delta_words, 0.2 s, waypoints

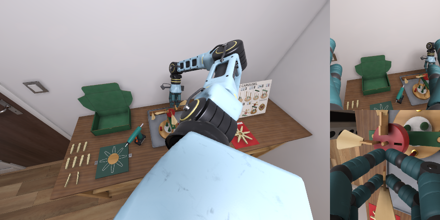R 59 519 490, -4 87 -49, -19 47 86, 0, tips 19 -6 130, 19 7 131, -19 7 131, -19 -9 131. L -326 -31 -61, -2 7 100, 100 1 2, 112, tips 19 66 131, 19 -66 131, -19 -66 131, -19 66 131. Base. Head -63 49. Camera 799, 0 76 65, 100 0 0

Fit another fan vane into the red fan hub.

R left 14 down 5 near 4 tipaway 1 tipright 2t500503499i500497499m500495498r500505498 L right 0 tipaway 0 B500500500
